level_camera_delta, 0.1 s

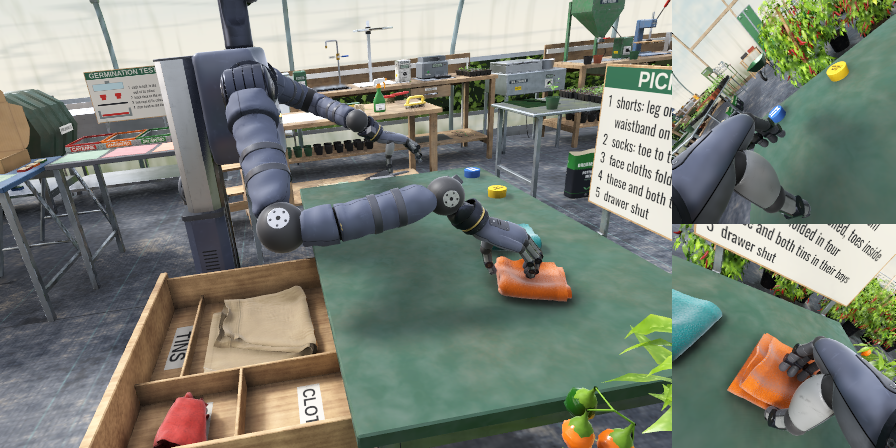R 317 460 808, 17 98 14, 96 -14 -22, 50, tips 15 14 124, 21 80 126, 4 79 125, -13 80 121, -27 82 109. L 199 409 1475, 26 97 3, -96 26 -13, 88, tips 15 5 124, 21 -98 126, 4 -99 126, -13 -99 122, -27 -99 105. Base. Camera 1317, -3 38 92, 100 9 0

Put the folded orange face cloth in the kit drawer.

R500513500500500500501t500500500i500500500m500500500r500500500 Lt500499500i500500500m500500500r500500499l500500500 B500500500
